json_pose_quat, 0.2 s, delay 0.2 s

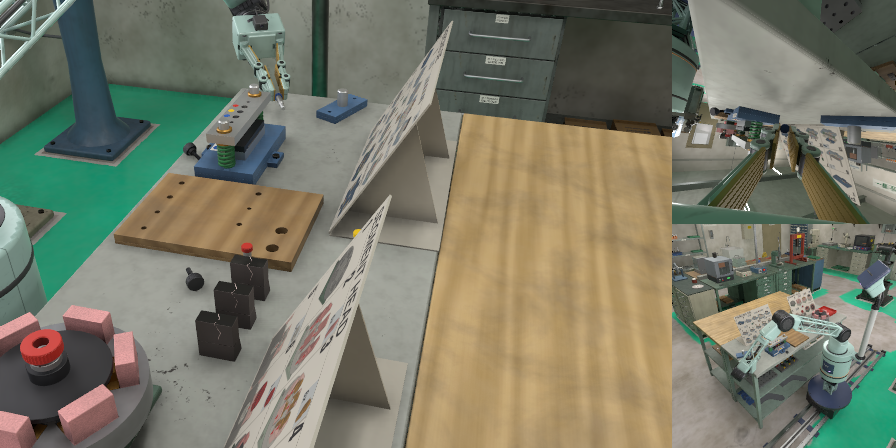R 661 -394 909, -82 -49 -30, 52 -86 0, 17. Base. Camera -727 -860 1515, 81 18 -56, 24 -97 2
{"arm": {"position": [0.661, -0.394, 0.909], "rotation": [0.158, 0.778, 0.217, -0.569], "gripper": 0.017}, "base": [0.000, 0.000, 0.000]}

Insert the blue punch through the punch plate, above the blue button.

{"arm": {"position": [0.636, -0.395, 0.981], "rotation": [0.139, 0.815, 0.222, -0.517], "gripper": 0.000}}
